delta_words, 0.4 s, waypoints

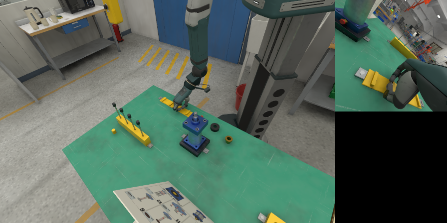R 3 640 615, -9 100 0, -86 -7 -50, 1, tips 18 34 106, 18 57 108, 6 44 65. Base. Camera 645, -8 72 69, 99 11 0

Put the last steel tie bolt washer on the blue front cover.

R right 25 up 121 near 97 tipnear 4 ccw 6 tipright 2 close 1t500503499i500497498m500500500 B500500500
